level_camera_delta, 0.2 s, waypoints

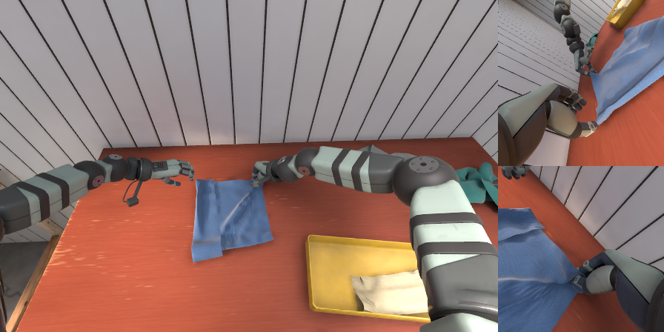R 25 651 469, -24 97 -7, -30 0 95, 0, tips 12 38 103, 19 43 106, 3 38 106, -11 38 102. L -202 605 445, 31 92 24, -89 37 -26, 33, tips 13 -17 104, 17 -62 105, 3 -63 105, -11 -63 102. Base. Head -3 50. Camera 1530, 0 77 64, 100 0 0

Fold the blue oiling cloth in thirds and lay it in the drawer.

R500500500500500501500t507534476i496476486m502488491r500500500 L530505510495508511504t500503500i500498500m500498500r500498500 B500500500
